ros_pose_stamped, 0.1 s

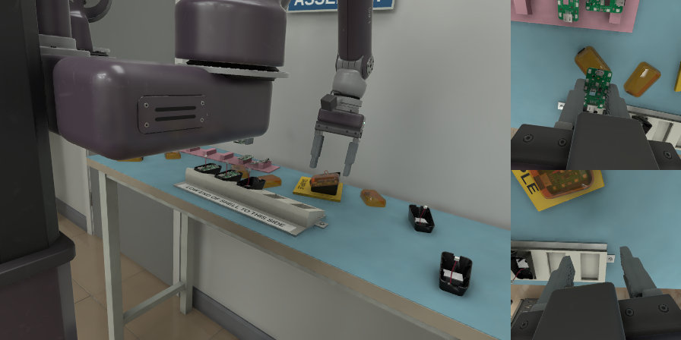R 435 -160 105, -17 1 -99, 22 -97 -5, 64. L 477 130 108, 1 0 -100, 6 -100 0, 31. Base. Camera -234 -454 302, 76 57 -30, 62 -78 8
right_pose: {position: {x: 0.4346, y: -0.1604, z: 0.1052}, orientation: {x: -0.990, y: -0.112, z: 0.082, w: 0.015}}
right_gripper: {position: 0.0641}
left_pose: {position: {x: 0.4774, y: 0.1298, z: 0.1076}, orientation: {x: -1.000, y: -0.030, z: -0.005, w: 0.002}}
left_gripper: {position: 0.0305}
base: {forward: 0.0000, left: 0.0000, turn_left: 0.000}

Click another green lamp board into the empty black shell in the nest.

right_pose: {position: {x: 0.4601, y: -0.2136, z: 0.1024}, orientation: {x: -0.987, y: -0.151, z: 0.055, w: 0.012}}
left_pose: {position: {x: 0.4535, y: 0.0898, z: 0.1078}, orientation: {x: -1.000, y: -0.022, z: -0.003, w: 0.000}}
left_gripper: {position: 0.0245}
base: {forward: 0.0001, left: -0.0001, turn_left: 0.000}
